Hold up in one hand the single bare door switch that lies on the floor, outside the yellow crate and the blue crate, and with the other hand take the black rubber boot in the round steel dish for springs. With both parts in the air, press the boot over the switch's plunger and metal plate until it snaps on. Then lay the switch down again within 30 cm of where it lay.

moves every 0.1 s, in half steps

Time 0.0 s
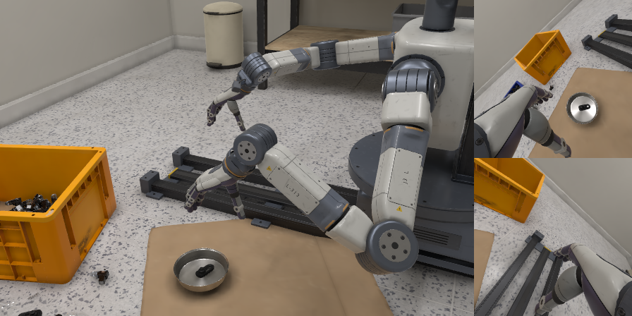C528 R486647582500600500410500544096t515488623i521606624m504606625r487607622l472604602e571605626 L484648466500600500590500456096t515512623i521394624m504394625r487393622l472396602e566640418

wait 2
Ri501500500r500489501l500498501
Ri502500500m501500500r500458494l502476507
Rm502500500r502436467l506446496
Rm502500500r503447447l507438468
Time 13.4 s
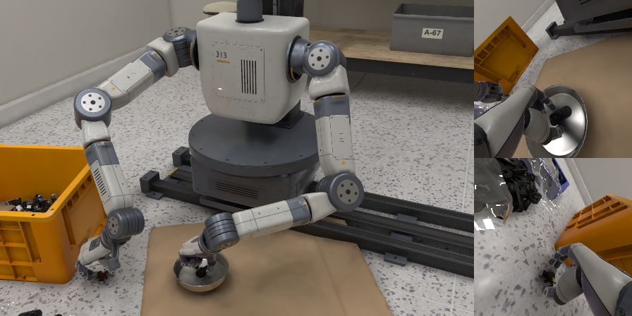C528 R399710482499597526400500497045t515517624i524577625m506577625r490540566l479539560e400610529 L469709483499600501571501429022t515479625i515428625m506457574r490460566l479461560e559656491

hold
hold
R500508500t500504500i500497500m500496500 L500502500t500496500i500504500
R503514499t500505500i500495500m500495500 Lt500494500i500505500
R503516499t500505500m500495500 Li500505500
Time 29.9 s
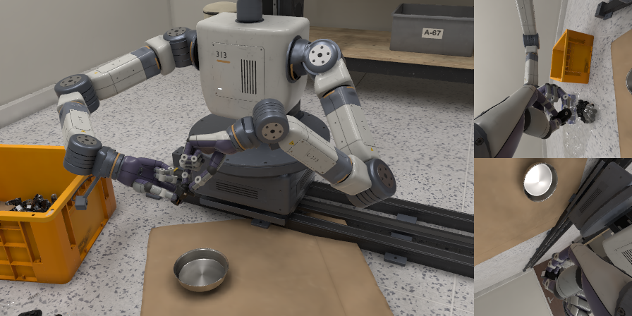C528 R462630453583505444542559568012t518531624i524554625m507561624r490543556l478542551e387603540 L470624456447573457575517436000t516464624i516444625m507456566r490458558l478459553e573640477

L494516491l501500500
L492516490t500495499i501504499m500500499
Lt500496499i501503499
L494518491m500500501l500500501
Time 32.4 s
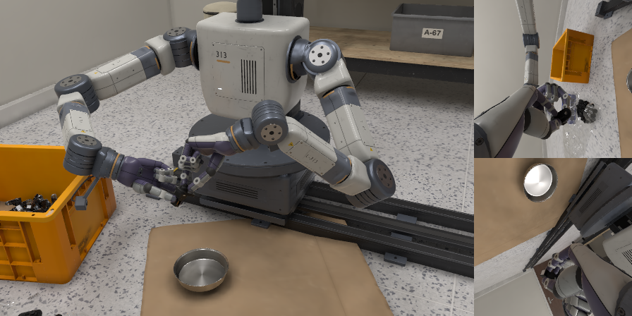C528 R462630453583505444542559568012t521531624i524555626m506561624r490543556l478542551e387603540 L469624456447573457575517436001t515465624i516444625m507455565r490458558l478459553e573640477

hold
Lm500501501r500501501
Ll501501501
hold
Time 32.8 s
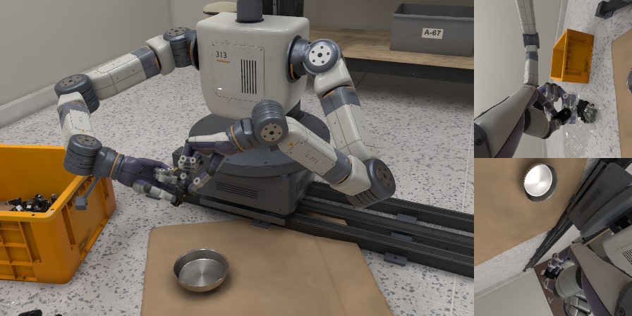C528 R462630453583505444542559568012t521531624i524555626m506561624r490543556l478542551e387603540 L469624456447573457575517436000t515465624i516443625m507456566r490458559l478459553e573640477

hold
hold
hold
hold
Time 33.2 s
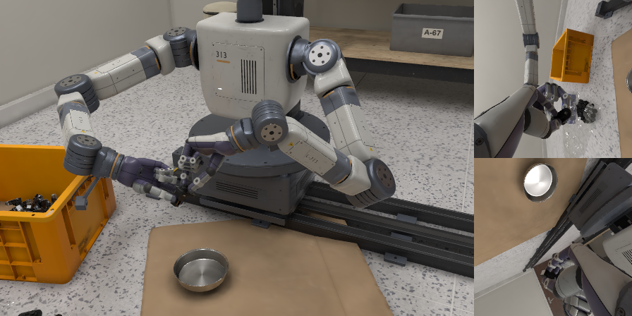C528 R462630453583505444542559568012t521531624i524555626m506561624r490543556l478542551e387603540 L469624456447573457575517436000t515465624i516443625m507456566r490459559l479460554e573640477

hold
hold
hold
hold
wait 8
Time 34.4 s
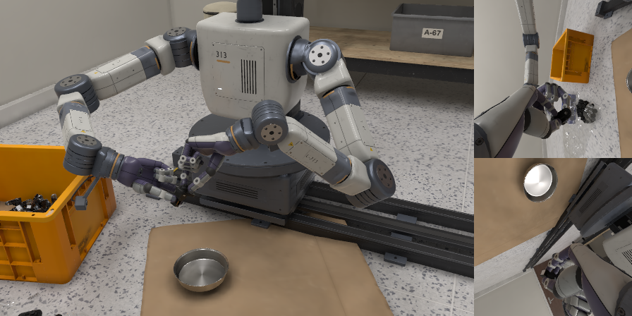C528 R462630453583505444542560568012t521531624i524555626m506561624r490543556l478542551e387603540 L469624456447573457575517436000t515465624i516443625m507456566r490459559l479460554e573640477

hold
hold
hold
hold
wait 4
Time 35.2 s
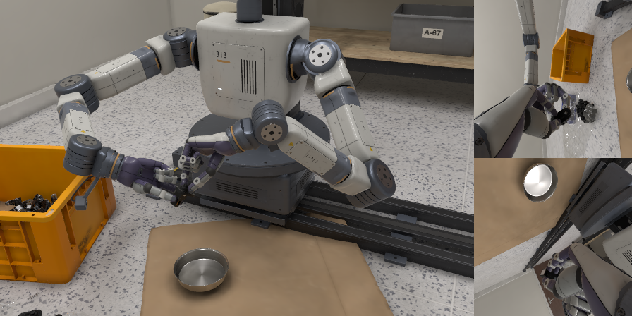C528 R462630453583505444542560568012t521531624i524555626m506561624r490543556l478542551e387603540 L469624456447573457575517436000t515465624i516443625m507456566r490459559l479460554e573640477

hold
hold
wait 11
L498512496t500495499i500504499
L501508498t500498500i500501500
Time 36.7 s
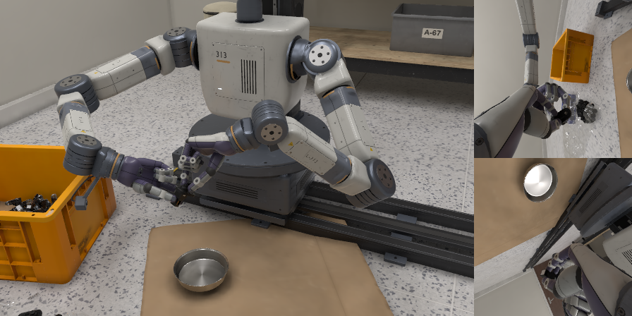C528 R462630453583505444542559568012t521531624i524555626m506561624r490543556l478542551e387603540 L469624456447573457575517436000t515465624i516443625m507456566r490459559l479460554e573640477

L503504499t500501500i500499500
L504502500t500504500i500497500
L505496503t500506500i499495500
L509490508500500500500t500518500i499481500m500501503r500500502l500500502
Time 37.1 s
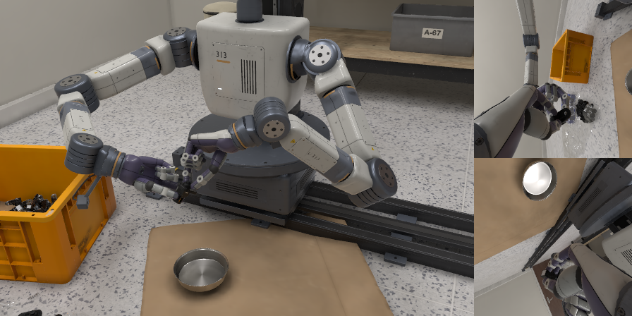C528 R464629454583504445542559569012t519531624i524555626m506561625r490543556l478542551e387603540 L471623457448574457575516436005t515468624i516441625m507456566r490459559l479460554e574640476

L518478513t500523499i499474500m499500505r500500503l500502503
R497500501501498503500t501520493i498489495m500492496 L526466519t500517500i500480500m499500505r500500504
R486502503500490512500t500516495i498491496m500493497 L538460522t500506500i500493500m500500505l501501503
R472504506499480521500t501516495 L549460519i500502500m500500503r500500502
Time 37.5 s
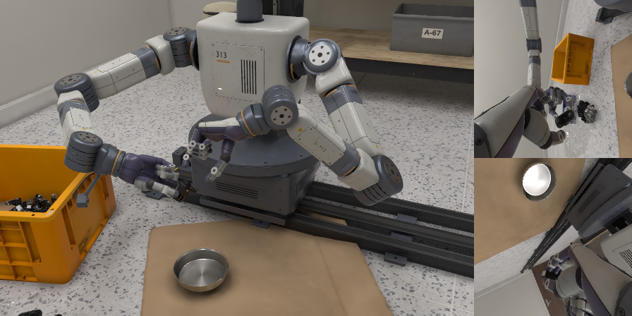C528 R463628454585507448538561570012t518531624i524555625m506561625r490543556l478542551e387601539 L476617461448573457575516436036t515488624i515418625m506456572r490459563l479462557e577637475

R466506509497474527500m500493497 L559470511t500498500m500500502r500500502
R465508511497474527500t501519493i498490496m500492496 L566484501l500500501
R469506511497476527500t501522492i497489496m500491496 L568494493t500499500l500500501e558494525
R468506510497474527500t502524491i497487495m500490495 L570496490r500501501e559496530
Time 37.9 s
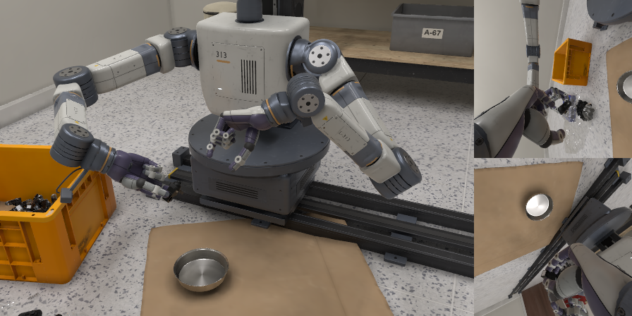C528 R457630457590520462516566573012t519531624i524555625m506561624r490543556l478542551e389595535 L488612462448573457575516436033t515486624i515421625m506457574r490459565l479462558e589634478

R469504509497474527500 L567498491l500499501
R469504511497474527500 L569500489r500501501
R469504511497476527500m499490496 L569500489
R469506511497476527500 L566500490
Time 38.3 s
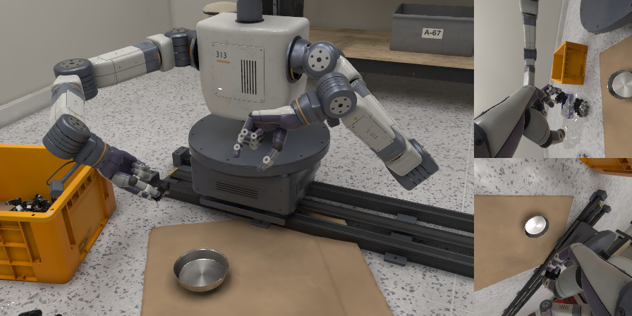C528 R449632460590540480486568571012t519531624i524555626m506561624r490543556l478542551e392588532 L504612459447573457575516436032t515486624i515421625m506457574r490460566l479461559e601633486

R470506510497474527500 L541500495
R470506510499474528500
R470506510497474527500
R469506511497474527500
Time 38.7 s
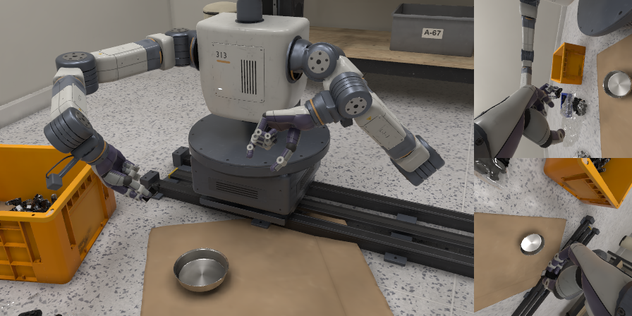C528 R442634463583556496460564565012t519531624i524555626m506561624r490543556l478542551e395583529 L509612459448573457575516436032t515486624i515421625m506457574r490460566l479461560e604633489

R472504511497476527500t502520492i497489495m500492496
R474506512496476528500t502518494i498490496m500493497
R472506511496474528500t502516494m500494497
R471508512497474527500t501516495 L501500498
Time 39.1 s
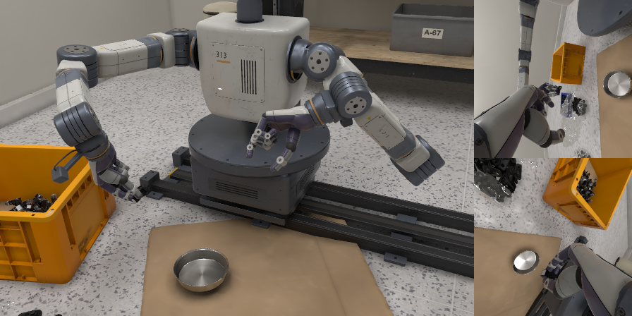C528 R436636466570571508437556554012t520531624i524555626m506561624r490543556l478542551e396579528 L509612459448574457575516436032t515486624i515421625m506457574r490460566l479461560e604632489

R471508512497474527500
R471514512497476527500 L500500500
R467532515497476527500
R460552518497476527500
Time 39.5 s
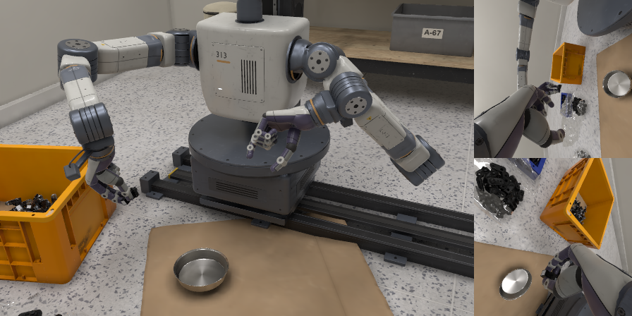C528 R428640469552584518418542539012t520531624i524555625m506561624r490543556l478542551e397576528 L510612458448574457575516436032t515486624i515421625m506457574r490460566l479461560e604632489

R458572518499478523500
R458582518498480522500t501518494
R457590520498480522500t502521493i497489496m499492497
R458590521499480521500t502523492i497487495e496524502
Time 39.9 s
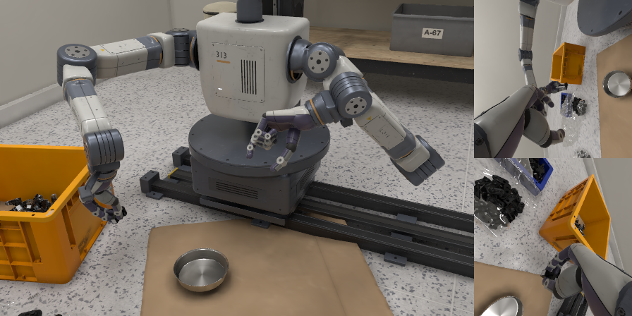C528 R418657473534591523407528525012t520531624i524555626m506561624r490543556l478542551e395581529 L509612458448574457575516436032t515486624i515421625m506457574r490460566l479461560e604632489

R458592521499480521500t502524491m499491496
R458590521497482519500i497486494
R457592520497482519500
R457592520496480521500
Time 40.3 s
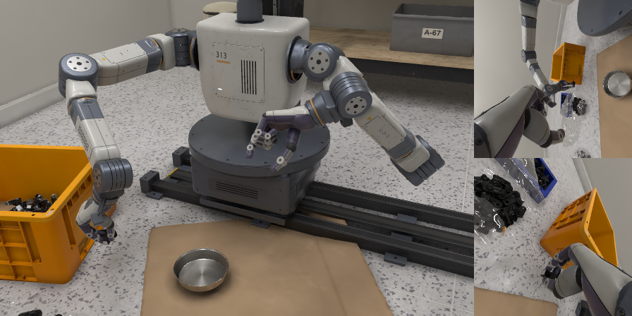C528 R409676478517595526402515512011t521532624i525555626m505560624r490543556l478542551e395587529 L509612458448574457575516436032t515486624i515421625m506457574r490460566l479461560e604633489

R459592519497482519500
R465594518498484518500
R473596513498488515500
R480598509498490511500e518574502
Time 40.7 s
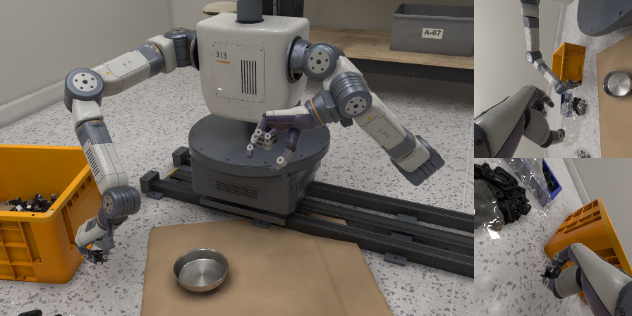C528 R401697481502596526400502500011t521532624i525555626m505560624r490543556l478542551e397598528 L509612458448574457575516436032t515486624i515421625m506457574r490460566l479461560e604633489

R491580504e516568505
R498558503
R500528500
Rt501517495i497489496m501495498
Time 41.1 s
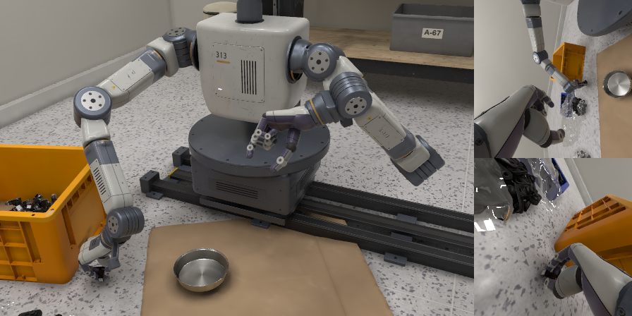C528 R399709482499597526400500497011t521532624i525555626m505560624r490543556l478542551e400609528 L509612458448574457575516436032t515486624i515421625m506457574r490460566l479461560e604633489

Rt501516495
hold
R500498500499500502500
hold
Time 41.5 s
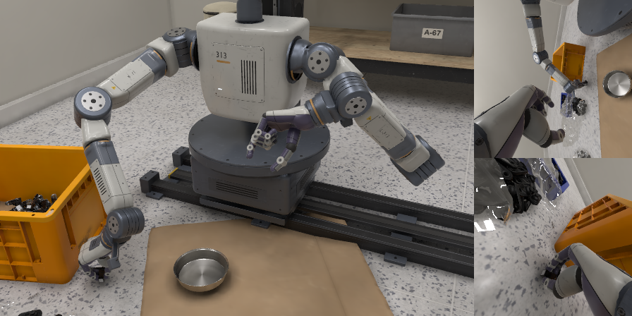C528 R399709482499597526400500497012t521531624i525555626m507560624r490543556l478542551e400609528 L509612458448574457575516436032t515486624i515421625m506457574r490460566l479461560e604633489

hold
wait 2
R500504500
R500506500
R500508500
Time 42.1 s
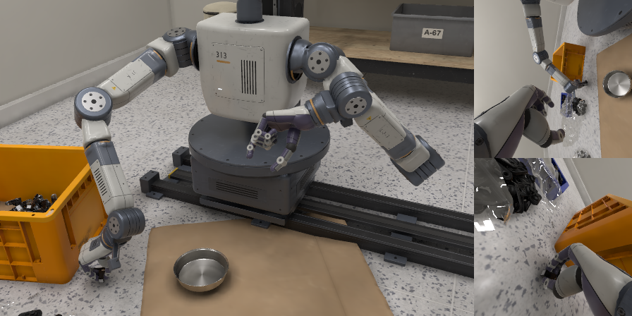C528 R399710482499597525400499497012t521531624i525555626m507560624r490543556l478542551e400609528 L509612458448574457575516436032t515486624i515421625m506457574r490460566l479461560e604633489

R500508500
R500508500
R500508500
R500508500
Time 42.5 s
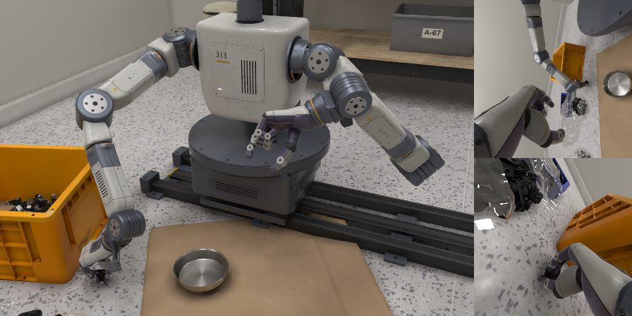C528 R399711482499597525400499497012t521531624i525555626m507560624r490543556l478542551e401610528 L509612458448574457575516436032t515486624i515421625m506457574r490460566l479461560e604633489

R501508503
R500500500t501519493i496488495m499494497
Rt501521492i496487494m499493497
hold
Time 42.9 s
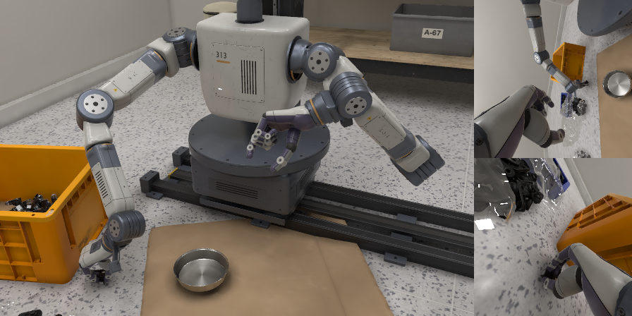C528 R399712482499597525400499497011t521532624i523556626m506560624r490543556l478542551e401610528 L509612458448574457575516436032t515486624i515421625m506457574r490460566l479461560e604633489

Rt501520493
hold
hold
Rt500518494i498488495m500494498
Rt500516495i498489496m500496499
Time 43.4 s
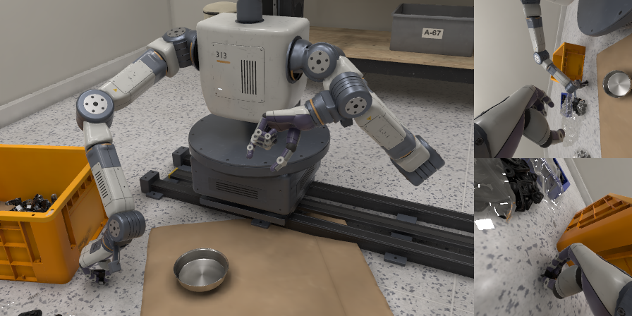C528 R399712482499597525400499497011t521532624i523556626m506560624r490543556l478542551e401610528 L509612458448574457575516436032t515486624i515421625m506457574r490460566l479461560e604633489

hold
Rm500495498
hold
hold
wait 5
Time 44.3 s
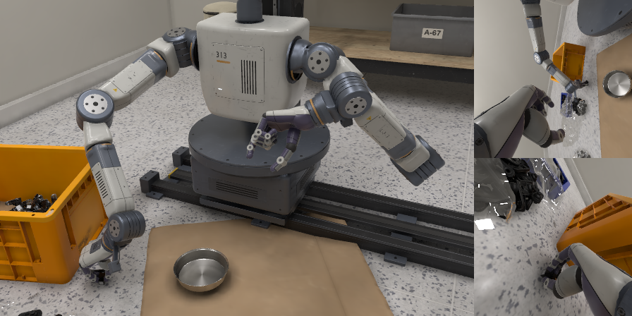C528 R399712482499597525400499497012t521532624i523556626m506561624r490543556l478542551e401610528 L509612458448574457575516436032t515486624i515421625m506457574r490460566l479461560e604633489

hold
hold
hold
hold
hold
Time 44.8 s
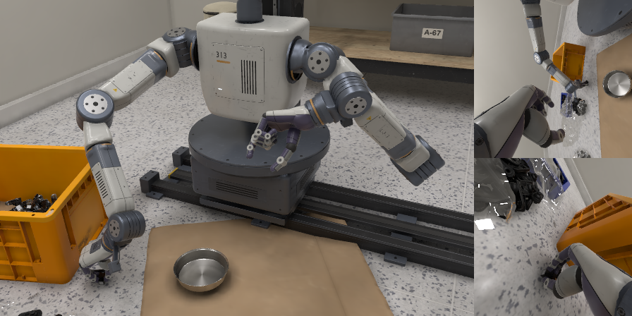C528 R399712482499597525400499497012t521532624i523556626m506561624r490543556l478542551e401610528 L509612458448574457575516436032t515486624i515421625m506457574r490460566l479461560e604633489

hold
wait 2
Rt499516495i499489496
hold
Rt499515495i499490496
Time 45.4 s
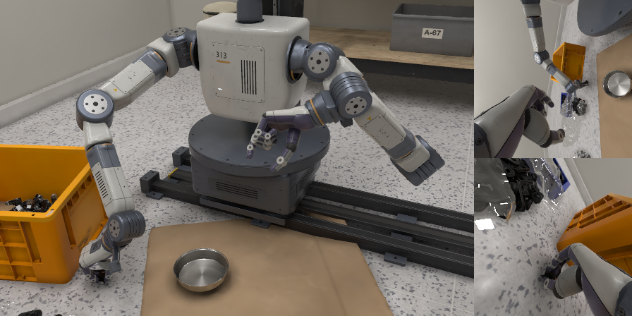C528 R399712482499597525400499497012t520531624i524556626m506561624r490543556l478542551e401610528 L509612458448574457575516436032t515486624i515421625m506457574r490460566l479461560e604633489

R501500503t500508498i499495498m500498499
Rt501500500i499501500m500501500
Rt500498500i499503500m500502500
Rt500496500i499504500m500504500
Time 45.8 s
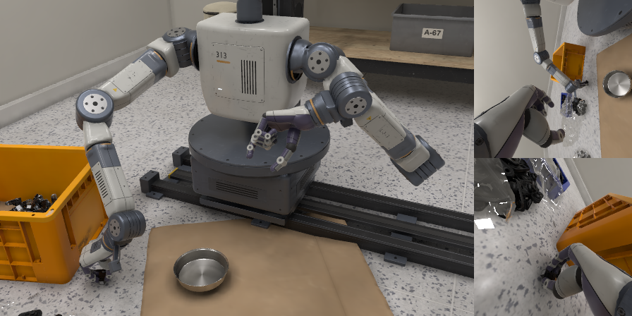C528 R399712482499597525400499497016t521530624i523558626m506563625r490543556l478542551e401610528 L509612458448574457575516436032t515486624i515421625m506457574r490460566l479461560e604633489

Rt498488500i500515500m500512500r500498502l500499502
Rt496480500i500522500m500518501r500499504l500499503
Rt496487500i500518499m500513500r500498507l501498506
Rt496494500m500507500l501499503
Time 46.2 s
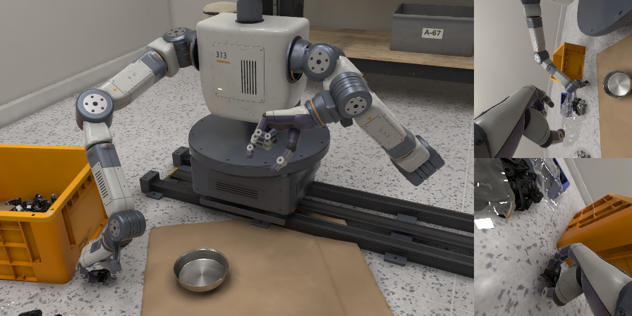C528 R399712482499597525400499497050t517513624i523578625m506579625r490541561l478540555e401610528 L509612458448574457575516436032t515486624i515421625m506457574r490460566l479461560e604633489

Rr500500504
Rr500500502l500500502
Rr500500502
Rr500499503
Rr500500502l500500502
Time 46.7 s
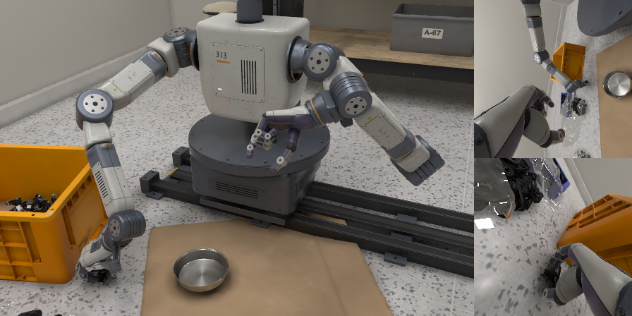C528 R399712482499597525400499497051t515514624i523580625m506579625r490540565l478540558e401610528 L509612458448574457575516436032t515486624i515421625m506457574r490460566l479461560e604633489

Rr500499501
hold
hold
R500494500l501499501
R500482500
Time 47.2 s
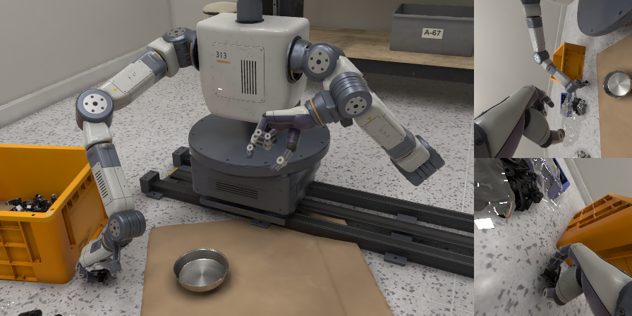C528 R399711482499597525400499497051t515514624i523580625m506579625r490540566l478539559e401610528 L509612458448574457575516436032t515486624i515421625m506457574r490460566l479461560e604633489

R501458498
R504432498
R512420496
R523420493
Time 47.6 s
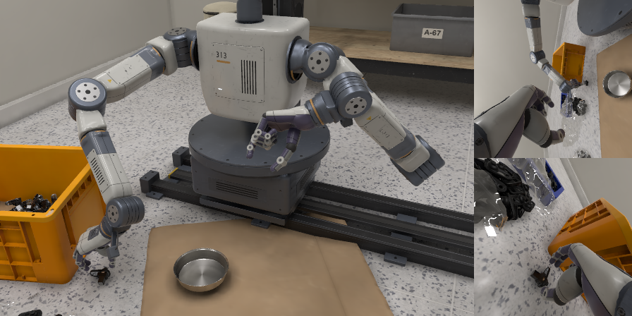C528 R400699482499597525400499497051t515514624i523580625m506579625r490540566l479539560e397602529 L509612458448574457575516436032t515486624i515421625m506457574r490460566l479461560e604633489

R540428490
R552438485
R561444482
R564446481
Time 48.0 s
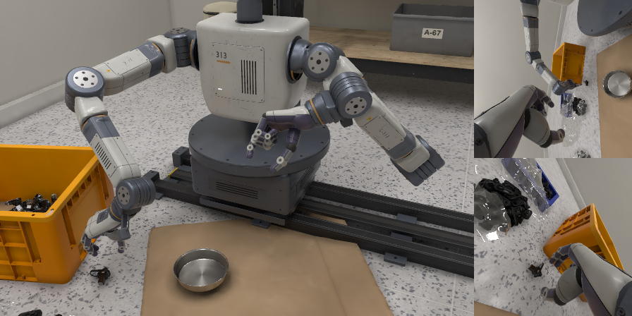C528 R411685479499597525400499497051t515514624i523580625m506579625r490540566l479539560e398594526 L509612458448574457575516436032t515486624i515421625m506457574r490460566l479461560e604633489

R567446481
R566448482
R549462486
hold
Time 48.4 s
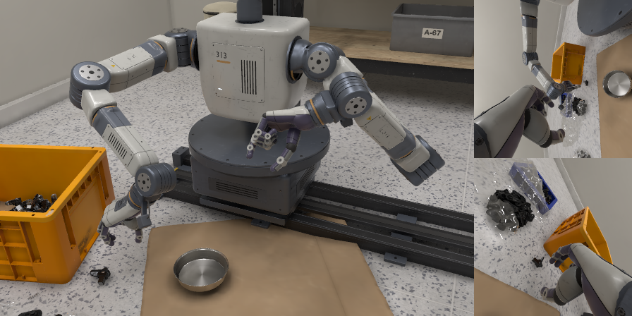C528 R423675475498597525400499497051t515514624i523580625m506579625r490540566l479539560e404590521 L509612458448574457575516436032t515486624i515421625m506457574r490460566l479461560e604633489

R504498498
hold
hold
hold
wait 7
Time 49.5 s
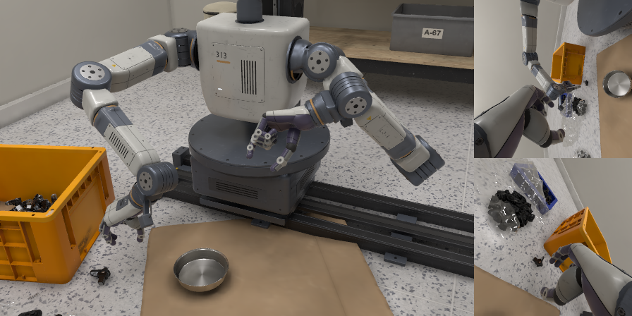C528 R424674475499597525400499497051t515514624i523580625m506579625r490540566l479539560e404590521 L509612458448574457575516436032t515486624i515421625m506457574r490460566l479461560e604633489

hold
hold
hold
hold
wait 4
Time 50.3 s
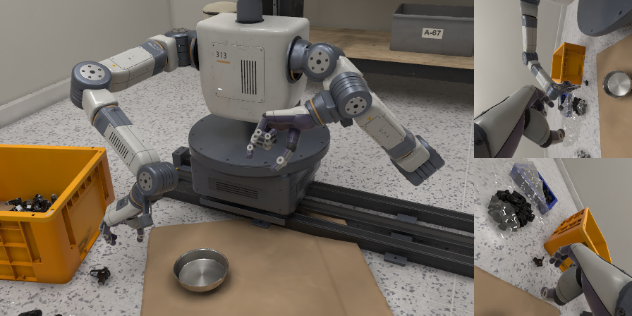C528 R424674475499597525400499497051t515514624i523580625m506579625r490540566l479539560e404590521 L509612458448574457575516436032t515486624i515421625m506457574r490460566l479461560e604633489

hold
hold
hold
hold
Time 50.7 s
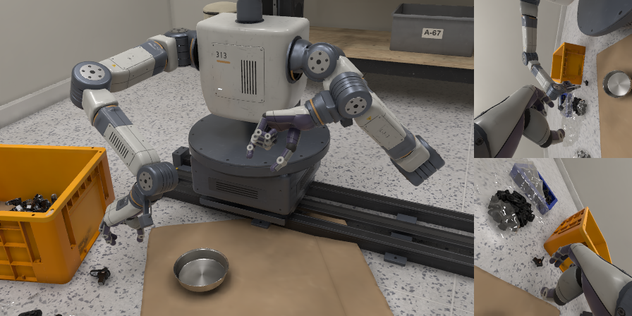C528 R424674475499597525400499497051t515514624i523580625m506579625r490540566l479539560e404590521 L509612458448574457575516436032t515486624i515421625m506457574r490460566l479461560e604633489

hold
hold
hold
hold
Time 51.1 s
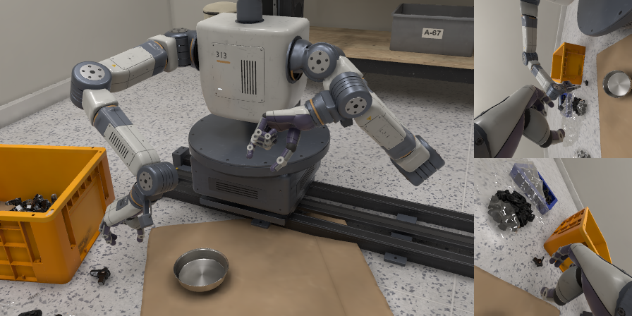C528 R424674475499597525400499497051t515514624i523580625m506579625r490540566l479539560e404590521 L509612458448574457575516436032t515486624i515421625m506457574r490460566l479461560e604633489

hold
hold
hold
hold
hold
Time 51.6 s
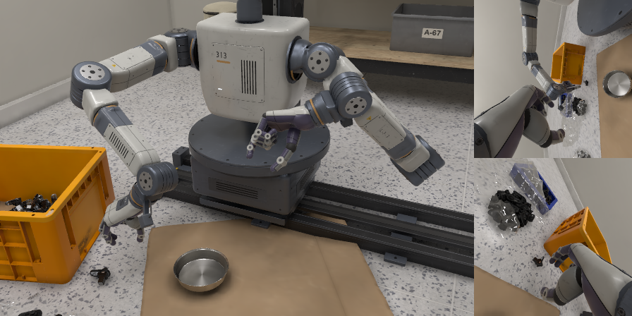C528 R424674475499597525400499497051t515514624i523580625m506579625r490540566l479539560e404590521 L509612458448574457575516436032t515486624i515421625m506457574r490460566l479461560e604633489

hold
hold
hold
hold
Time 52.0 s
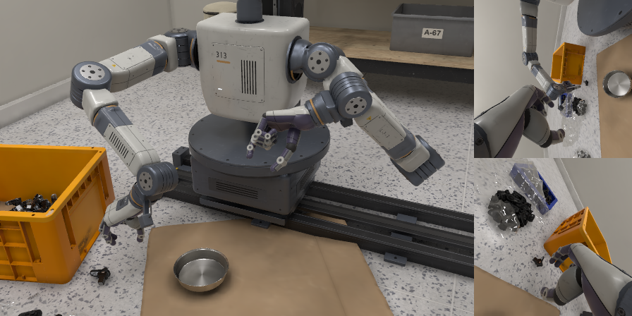C528 R424674475499597525400499497051t515514624i523580625m506579625r490540566l479539560e404590521 L509612458448574457575516436032t515486624i515421625m506457574r490460566l479461560e604633489

hold
hold
hold
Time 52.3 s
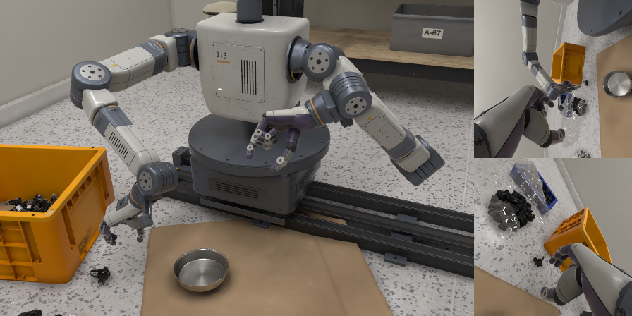C528 R424674475499597525400499497051t515514624i523580625m506579625r490540566l479539560e404590521 L509612458448574457575516436032t515486624i515421625m506457574r490460566l479461560e604633489

hold
hold
hold
hold
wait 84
done
